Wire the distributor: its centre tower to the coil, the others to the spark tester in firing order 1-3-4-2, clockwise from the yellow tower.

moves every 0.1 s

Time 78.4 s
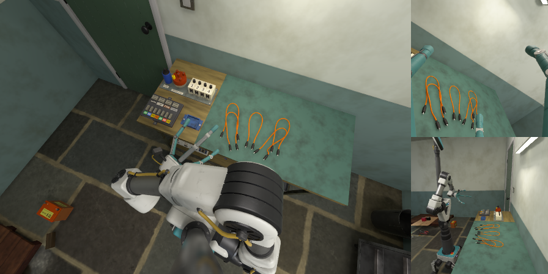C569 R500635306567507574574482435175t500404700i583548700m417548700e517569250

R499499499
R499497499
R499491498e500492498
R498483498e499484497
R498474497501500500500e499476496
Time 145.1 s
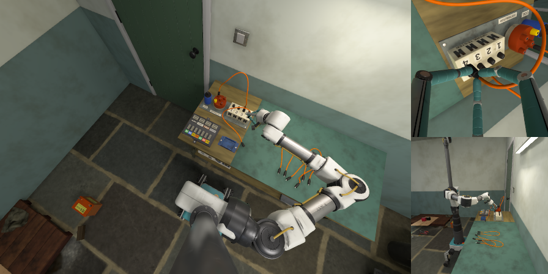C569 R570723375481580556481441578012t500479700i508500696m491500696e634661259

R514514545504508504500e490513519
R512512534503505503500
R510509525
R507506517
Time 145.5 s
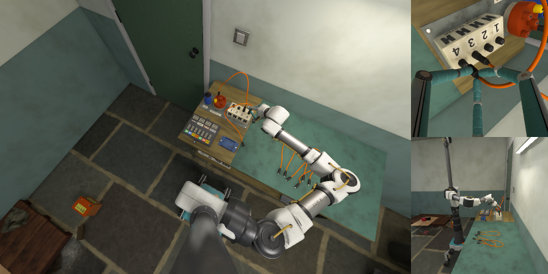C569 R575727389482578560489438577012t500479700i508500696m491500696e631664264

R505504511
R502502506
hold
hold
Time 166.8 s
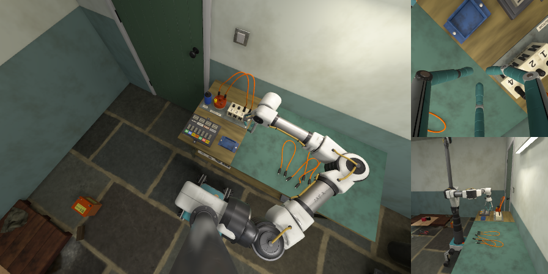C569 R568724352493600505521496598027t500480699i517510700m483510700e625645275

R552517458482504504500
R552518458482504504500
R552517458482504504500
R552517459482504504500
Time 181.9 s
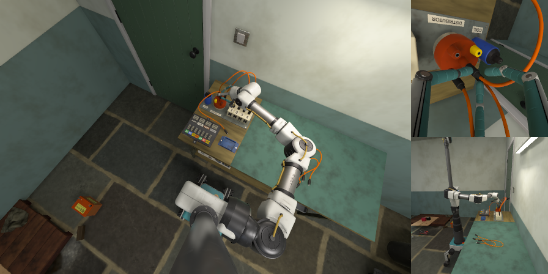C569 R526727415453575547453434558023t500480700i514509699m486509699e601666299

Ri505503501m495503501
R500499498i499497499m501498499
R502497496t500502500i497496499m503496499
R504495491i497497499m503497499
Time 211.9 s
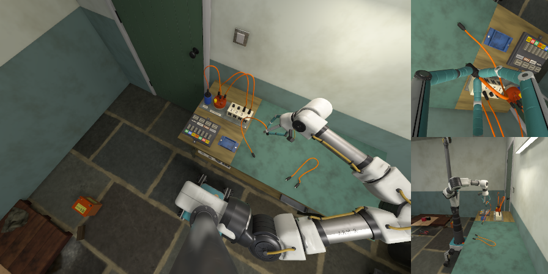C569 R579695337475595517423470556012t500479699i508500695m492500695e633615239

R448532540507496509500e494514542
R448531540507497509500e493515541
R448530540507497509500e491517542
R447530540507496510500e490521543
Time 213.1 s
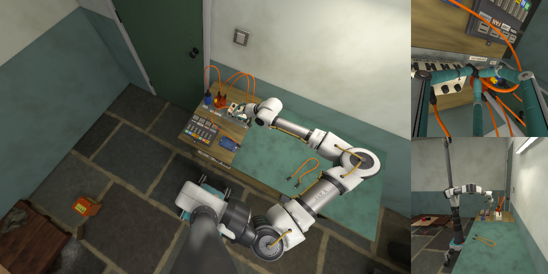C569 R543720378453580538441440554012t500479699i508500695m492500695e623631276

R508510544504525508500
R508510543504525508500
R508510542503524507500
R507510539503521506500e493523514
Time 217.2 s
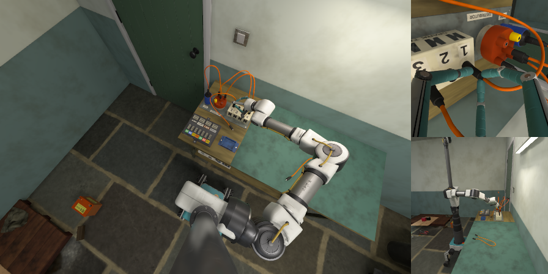C569 R551735406461571558475431568014t500480699i509505696m493507695e617648288

hold
Rm515491494
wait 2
R498509500
R497507501
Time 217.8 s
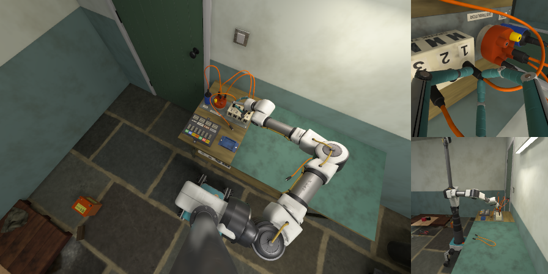C569 R551735406461571558475431568014t500480699i510505696m493507695e617648288

R496500503
R495494504
R495493504
R496495502
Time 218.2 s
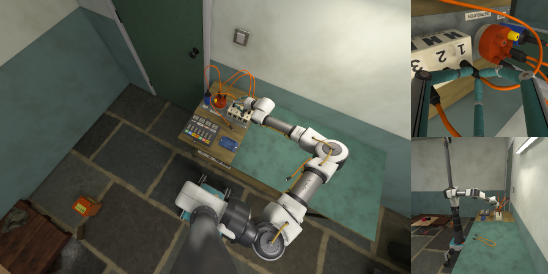C569 R550734406461572557475432569012t500480699i509500695m493502694e615646288

hold
hold
hold
Rt500502500i509512505m490510506
Ri511514505m488512506
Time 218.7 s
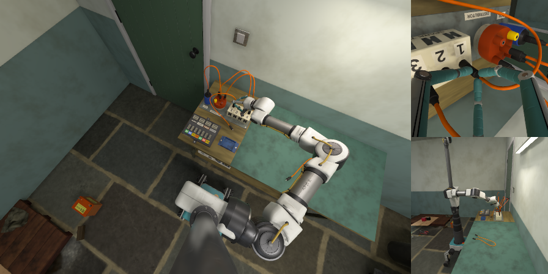C569 R550733406461572557475432569012t500479699i509499695m492501695e615645288

Rt500502500i512515505m487513506
Rt500502500i505504502m491507503
R499498498i499498500
R500497495t500503500i497496499m498501500
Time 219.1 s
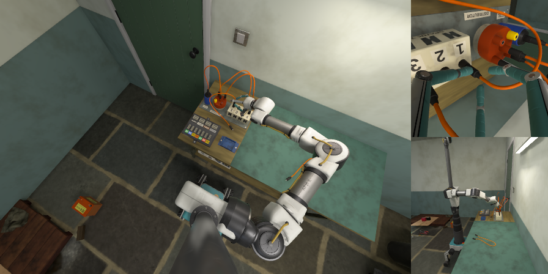C569 R550733406461572557475432569034t500480700i520513701m479514702e615645288

R501495490m500499500
R502492485m502498499
R501487479t500499500m503497499
R499480476m504496498e515489481
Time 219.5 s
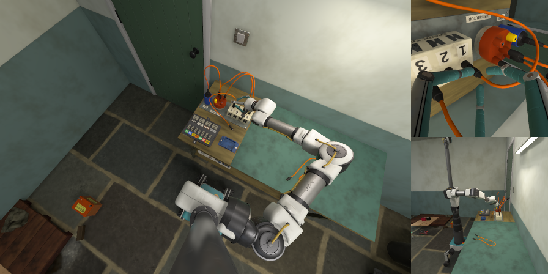C569 R551731402461572557475432569029t500482700i517510700m480513701e618644284

R496474475e514484481
R494470476m503497499e512481482
R494473480e509482485
R495477486m501499500
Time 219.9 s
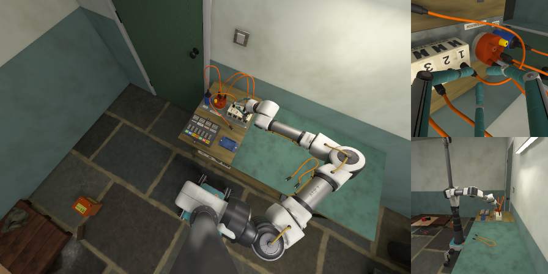C569 R550725396461572558475432569026t500481700i517510700m483510700e622640279

R497486492
hold
R497497498
hold
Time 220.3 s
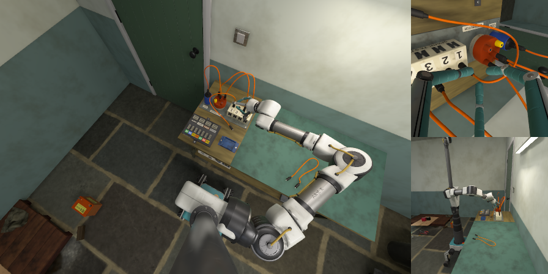C569 R550719393461572557475432569026t500481700i517510700m484509700e623637277

hold
hold
hold
R497502495498500498500
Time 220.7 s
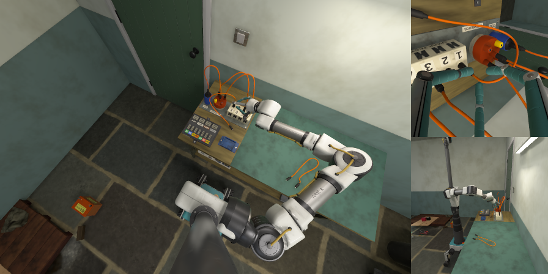C569 R549719393461572557475432569026t500481700i517510700m484509700e623637277

R495504491496499495500
R492509482493499491500
R490513476489498487500
R488517469486498484500
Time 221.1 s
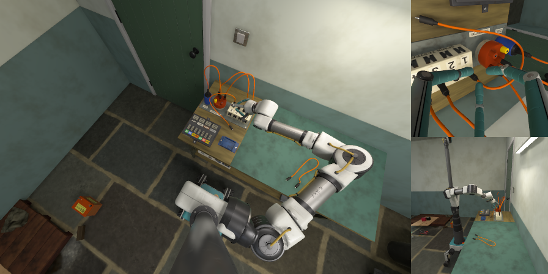C569 R548721390465577554471437571026t500481700i517510700m484509700e621634279

R487519466485497481500
R486521464484497480500e469474524
R485521464484497480500e465475526
R485522466483497480500
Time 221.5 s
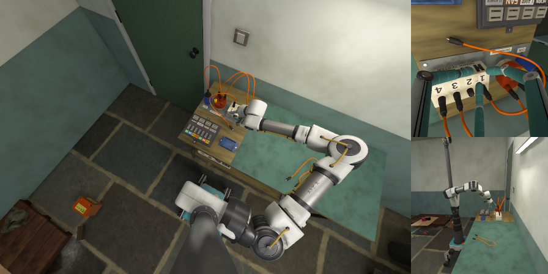C569 R546729378480590539458456579026t500481700i517510700m484509700e612625286

R485523469483498480500
R486524478483498480500
R487526487483498479500
R488527497483497479500
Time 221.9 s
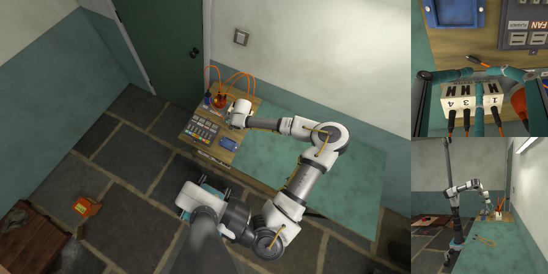C569 R543738368502598520448484584026t500481700i517510700m484509700e598622296

R487529504484497480500
R487528507484497481500
R488526508486497482500
R490521507488498485500
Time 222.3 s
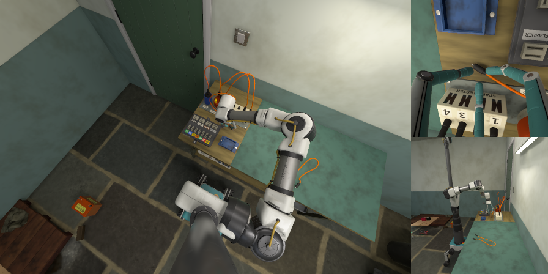C569 R542746367520598504445508583026t500481700i517510700m484509700e579629308

R492516505492498489500
R495509502495499494500
hold
hold
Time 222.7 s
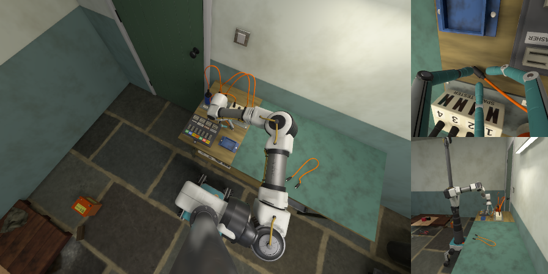C569 R541751368532595495445523580026t500481700i517510700m484509700e570635312

hold
hold
R501501500500501499500e502508501
R503504501e505516502
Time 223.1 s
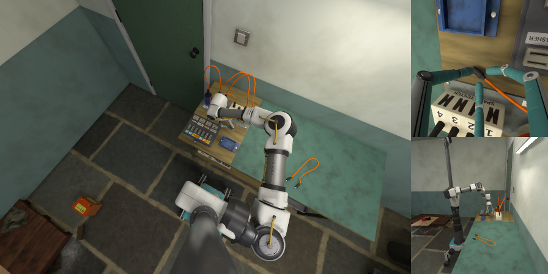C569 R541752368532595495445523580026t500481700i517510700m484509700e570636312

R506509503500503498500e508525502
R508513505500503498500e508531502
R508515506500503498500e505530502
R507516506500502498500e502528502
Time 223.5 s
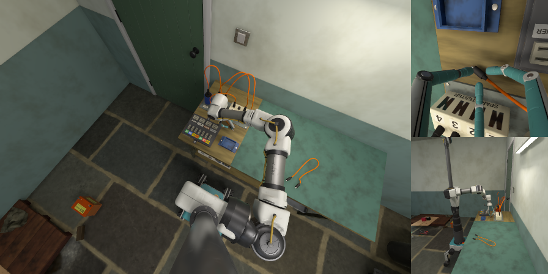C569 R543756370534594493448524582026t500481700i517510700m484509700e572643312

R504514506e499524502
R501513505e496518502
R500510505
R499507503
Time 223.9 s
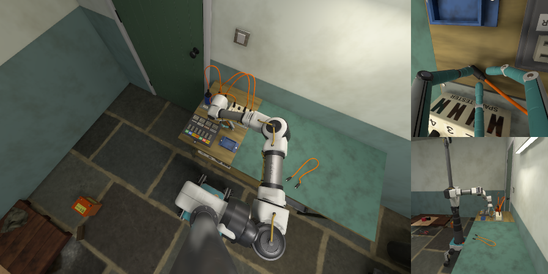C569 R544760372535594493449525582026t500481700i517510700m484509700e571649313

R499504502
hold
hold
hold
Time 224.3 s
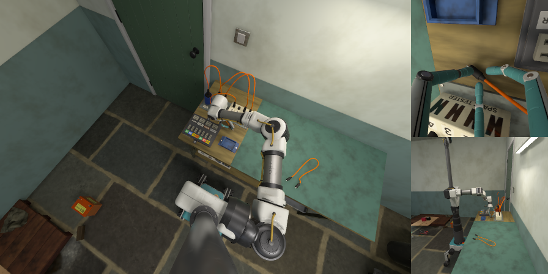C569 R544761372535594493449525582026t500481700i517510700m484509700e571650313

hold
hold
Rt500499500
hold
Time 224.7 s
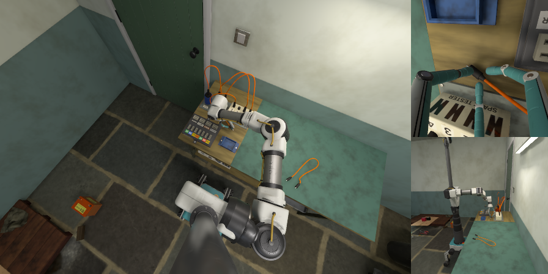C569 R544761372535594493449525582026t500481700i517510700m484509700e571650313

hold
Ri485491496m517491494
Ri483490494
Ri483490493m517491493
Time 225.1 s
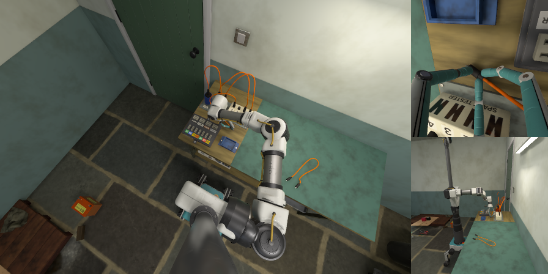C569 R544761372535594493449525582015t500479700i510504698m491503697e571650313

Rt500501499i483492492m517492492
Ri483494493
Ri484495494m517495493
Ri484497494m516497494
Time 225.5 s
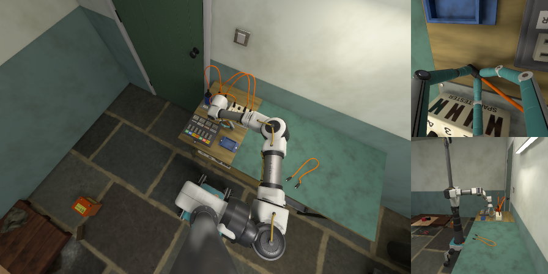C569 R544761372535594493449525582014t500478699i509502697m492501696e571650313

hold
hold
R500496499502502500500
R500493499505504501500
R500487498509508501500
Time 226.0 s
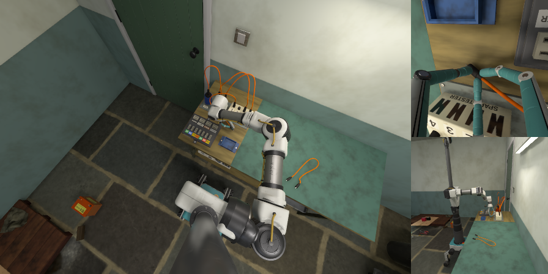C569 R545760372534594495451522584013t500479699i509502697m492501696e572650313

R500482498513511502500
R498479497515514502500
R498476498517516503500
R494476500518516503500
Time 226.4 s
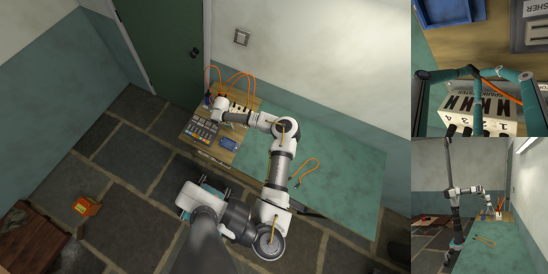C569 R544754372532595506464507593013t500479699i509502697m492501696e578643311

R490475504519517503500
R484476508519517503500e502483497
R480477512519517503500
R476478514519516503500
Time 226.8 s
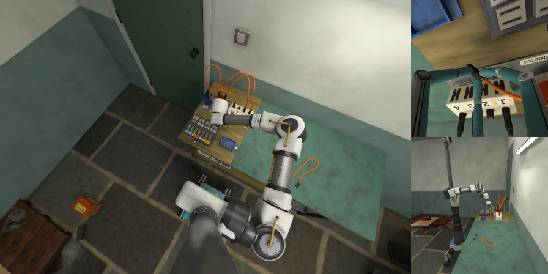C569 R540747376531593520482486597013t500479699i509502697m492501696e580638310

R475478515519516503500
R475478515519516503500
R475478515519516504500
R475478515519516503500e484496504
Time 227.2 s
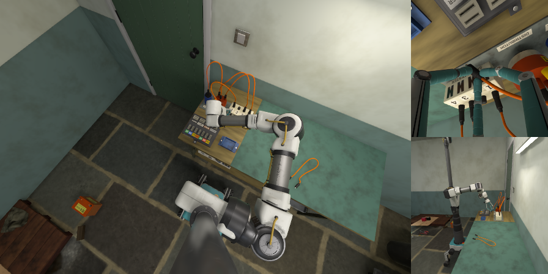C569 R532740382533589533500465594013t500479699i509502697m492501696e577636310

R475478515520517503500e480496505
R475479516520517503500e476497506
R474479516520516503500
R475479516519516503500
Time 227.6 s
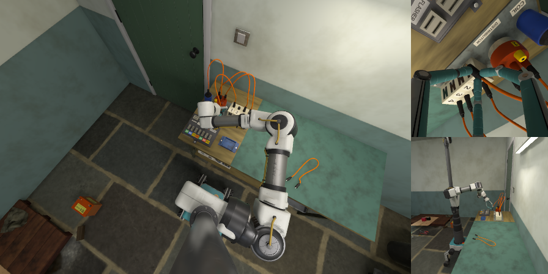C569 R525732388537581545518446583013t500479699i509502697m492501696e570634312

R475479516519516503500
R474479516519517503500e476516507
R474479516519516503500
R474479516519516503500e476529508
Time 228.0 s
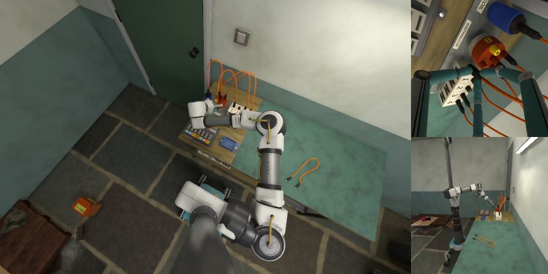C569 R518725394543573553534432565013t500479699i509502697m492501696e562637314

R477479518519516502500e473531507
R482482521517514502500
R491486527514512502500
R500492532510508501500
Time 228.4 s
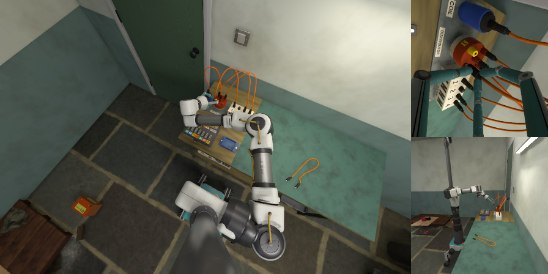C569 R514720402550564558544423547013t500479699i509502697m492501696e554645316

R508499533e492525501
R512508529
R512513522
R509514513
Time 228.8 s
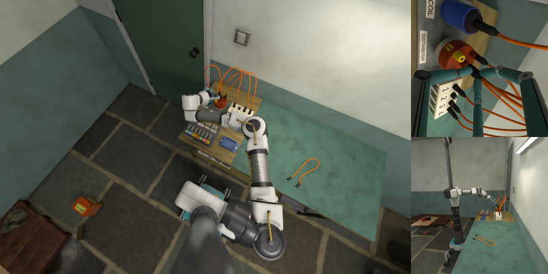C569 R517722411552562558546422543013t500479699i509502697m492501696e551652316

R505511506
R502506502
hold
hold
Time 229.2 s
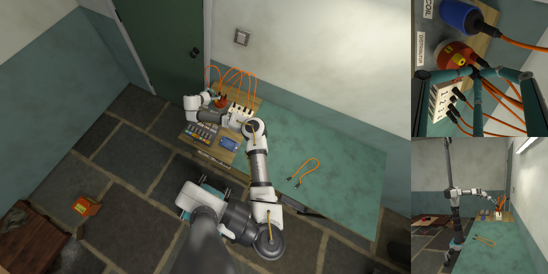C569 R518724412552562559545422543013t500479699i509502697m492501696e551655316

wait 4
R500499499
hold
hold
R500502498499500500500
R500505498498500501500
R499508498
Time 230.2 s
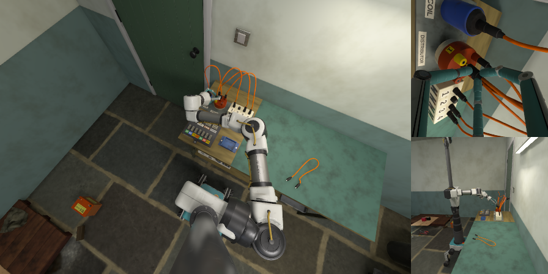C569 R518725412551563558546423544013t500479699i509502697m492501696e551655316

R499508498e501511499
hold
hold
R500501499
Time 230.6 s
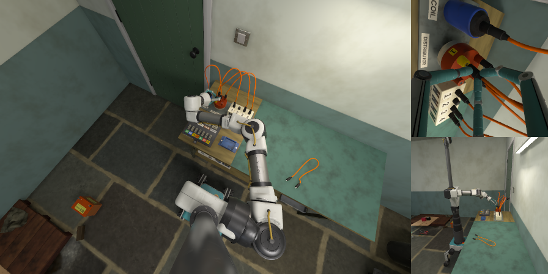C569 R518727412551564558546423544013t500479699i509502697m492501696e552658316

hold
hold
hold
R498504499
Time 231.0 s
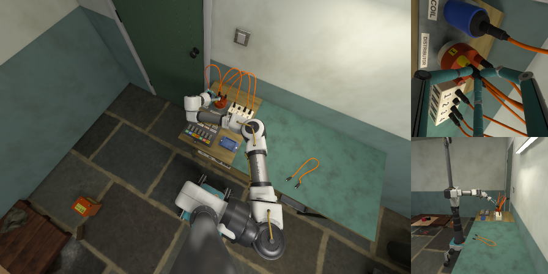C569 R518727412551564558546423544013t500479699i509502697m492501696e552658316

R497509498
R497513497
R496516497e496517499
R497518497m516494494e498521498
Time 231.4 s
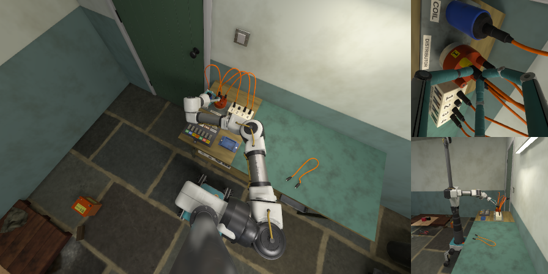C569 R518729412551563558546422544014t500480699i510506697m492505696e551660317

R497520497i483491493m515491493e498523498
Ri483490494m515490494e499518498
R499515499
R499511499
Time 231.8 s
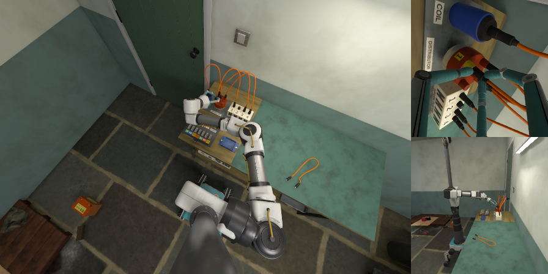C569 R517732412552562559545422543019t500480699i510511698m492510696e551665317

hold
hold
R501508501
R502505502
R503497504
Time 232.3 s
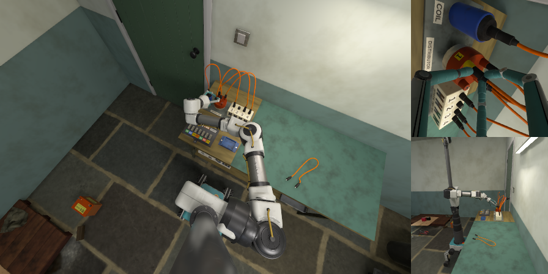C569 R517732413552562559545422543018t500480699i510510698m492509696e551665317

R504490504
R503490504
hold
Ri484497495m515497495
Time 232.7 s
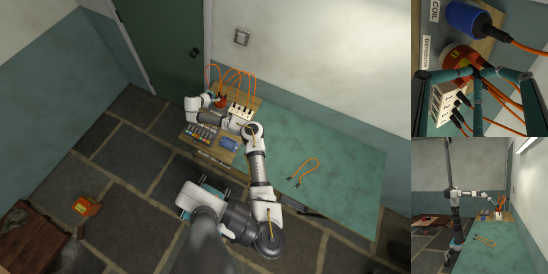C569 R518729412551564558546423544013t500479699i509502697m492501696e552663316

Ri485499495m516499495
Rm516500495
hold
Rt500502500i509510503m490511504
Ri511511503m488512504
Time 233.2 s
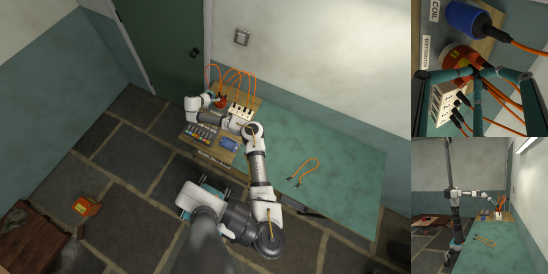C569 R518729412551564558546423545014t500479699i510503697m491502697e552663316

Rt500503500i512512503m487513504
Rt500503500i504502501m496503501
R499498498i499498500m502498500
R498498497t500504500
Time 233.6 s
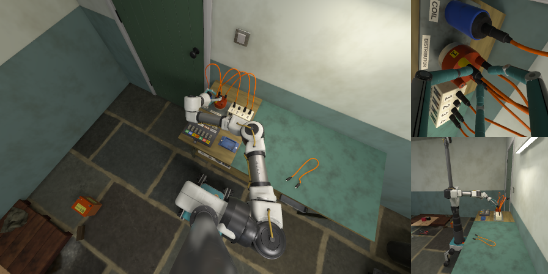C569 R518729412551564558546423544033t500479700i520513700m480513700e552663316

R495496494i498498500
R491494490
R487489485e498493501
R483484482t500499500
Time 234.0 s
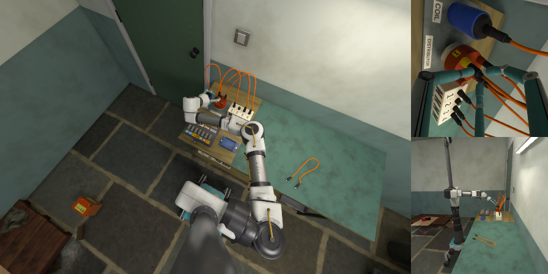C569 R516728410551564558546423544025t500483700i517510700m483510700e552662316

R482477480t500498500
R482472480
R485470483
R489473487
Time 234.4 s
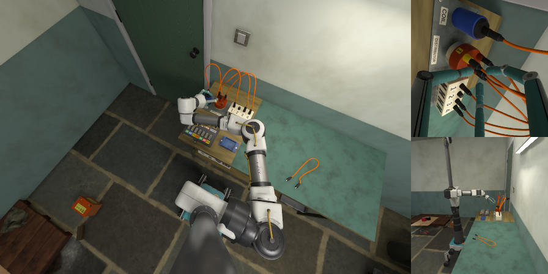C569 R511721405551564558546423544027t500481700i517510700m483510700e551658316

R493481492
R496489495
hold
hold
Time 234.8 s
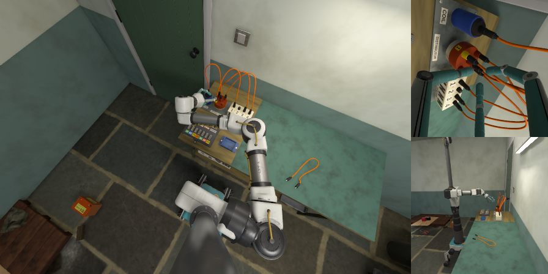C569 R509716402551564558546423544027t500481700i517510700m483510700e551656316

hold
R505498493499500501500e509496500
R512498486497500503500e519495500
R524498474494500506500e540495497
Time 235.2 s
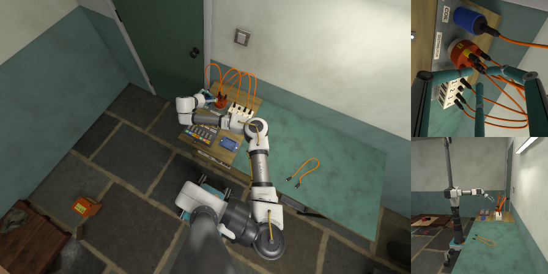C569 R510715401551565557546424545027t500481700i517510700m483510700e553655316

R534498464491500508500e555497493
R544499456489500510500e568500488
R550500451488501512500e575502482
R554503451488501512500e577506476
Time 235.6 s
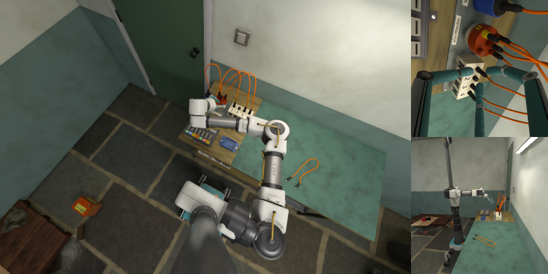C569 R521716388543575550554434553027t500481700i517510700m483510700e573655313

R555505452487501512500e577507470
R556507453487501512500e573508466
R556508454487501512500e570510461
R556509455487501512500e568510456
